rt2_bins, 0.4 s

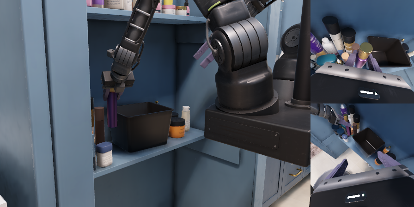R 430 -135 396, 52 39 -76, 77 -61 21, 110. L 619 177 258, 71 -26 -66, -34 -94 0, 39. Camera -319 839 476, 70 -68 -21, -69 -72 1

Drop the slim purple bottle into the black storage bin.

0 128 128 128 128 128 128 0 143 76 167 128 129 132 186
